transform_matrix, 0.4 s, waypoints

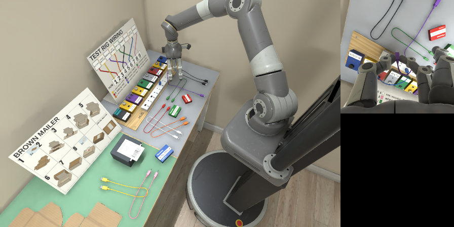R 659 -156 931, -8 -6 -100, -67 74 1, 5, tips 0 -15 175, 30 97 175, 0 14 177, -30 97 175. Base. Camera 63 595 1777, 37 -44 -82, -76 -65 0
matrix: -0.739 -0.670 -0.077 0.659 -0.667 0.743 -0.061 -0.156 0.098 0.006 -0.995 0.931; gripper: 0.005; thumb: 0.000 -0.015 0.175; index: 0.030 0.097 0.175; middle: 0.000 0.014 0.177; ring: -0.030 0.097 0.175
base: 0.000 0.000 0.000

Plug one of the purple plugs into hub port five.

matrix: -0.966 -0.206 0.153 0.650 -0.196 0.978 0.077 -0.086 -0.166 0.044 -0.985 0.933; gripper: 0.000; thumb: 0.000 0.007 0.165; index: 0.030 0.096 0.176; middle: 0.000 -0.020 0.160; ring: -0.030 0.095 0.176
